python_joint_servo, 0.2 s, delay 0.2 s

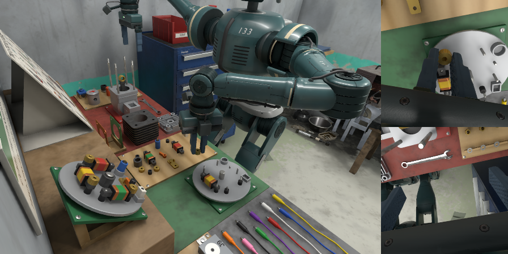R joints -14 120 29 117 -59 87 -142, 356 -322 260, 0 0 -100, 0 -100 0, 110. L joints 92 51 -96 111 -91 85 127, 427 207 92, 0 0 -100, -92 40 0, 17. Torso joints 352. Base. Camera 805 614 525, -54 -64 -54, -78 62 5
right.servo_j([-0.252, 2.101, 0.503, 2.042, -1.023, 1.512, -2.485])
right.gripper.move(0.110)
left.servo_j([1.603, 0.890, -1.673, 1.944, -1.582, 1.487, 2.211])
left.gripper.move(0.017)
torso.move(0.352)
base.move(0.000, 0.000, 0.000)

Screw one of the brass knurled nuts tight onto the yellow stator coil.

right.servo_j([-0.250, 2.103, 0.499, 2.043, -1.023, 1.509, -2.486])
left.servo_j([1.605, 1.078, -1.680, 1.880, -1.580, 1.482, 2.686])
left.gripper.move(0.000)
